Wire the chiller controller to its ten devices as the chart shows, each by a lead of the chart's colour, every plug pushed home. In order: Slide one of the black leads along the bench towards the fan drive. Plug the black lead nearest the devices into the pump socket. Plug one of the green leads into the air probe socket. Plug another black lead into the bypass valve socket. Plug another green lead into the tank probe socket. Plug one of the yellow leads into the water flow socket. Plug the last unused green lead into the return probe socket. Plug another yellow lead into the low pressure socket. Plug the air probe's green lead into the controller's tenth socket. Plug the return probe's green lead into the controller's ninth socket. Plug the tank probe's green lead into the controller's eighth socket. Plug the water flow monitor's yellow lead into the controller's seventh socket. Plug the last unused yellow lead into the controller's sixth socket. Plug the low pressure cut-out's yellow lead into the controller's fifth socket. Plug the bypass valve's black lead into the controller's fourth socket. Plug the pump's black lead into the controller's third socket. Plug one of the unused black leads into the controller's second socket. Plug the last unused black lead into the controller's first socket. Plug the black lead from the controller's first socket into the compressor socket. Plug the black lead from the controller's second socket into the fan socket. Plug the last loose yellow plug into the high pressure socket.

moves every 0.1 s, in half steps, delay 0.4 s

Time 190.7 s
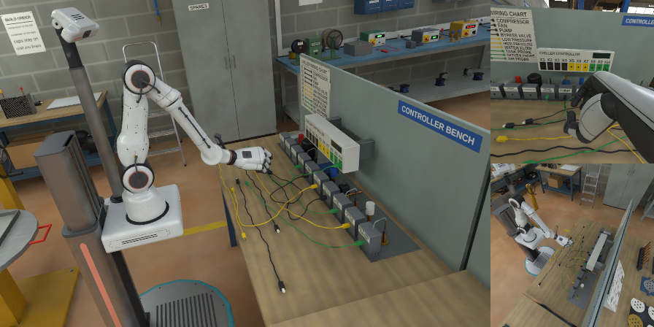C528 R501694593520580556597477498002t524550655i525585657m509561605r486557594l470555584e409564532

R480566523485474513500
R486554517488478511500
R492538512491486508500
R495522507495492504500
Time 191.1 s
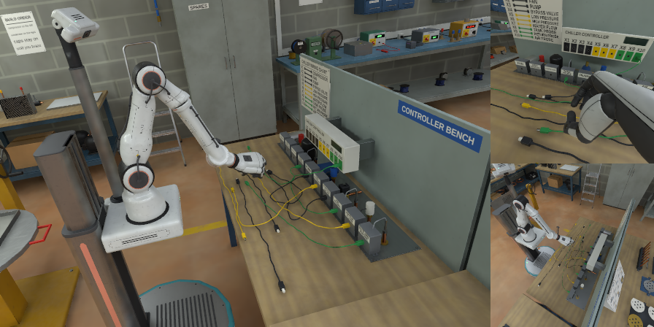C528 R492708601497587550597490523002t524550655i525585657m509561605r486557594l470555584e419569537

R497508503497496500500
hold
hold
hold
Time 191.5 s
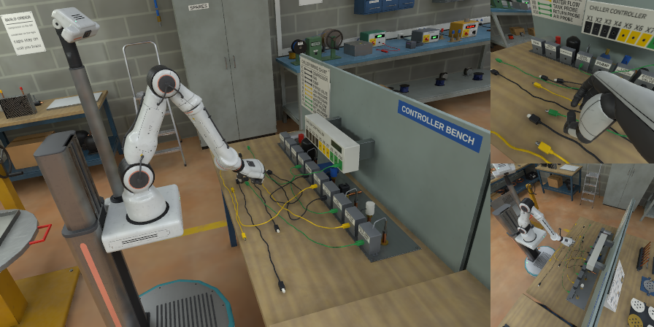C528 R488720605485590541593499536002t524550655i525585657m509561605r486557594l470555584e426573541

R498502507t500498500i500501499
R493506519500498500500
R486514536501496502500
R483518547501496502500
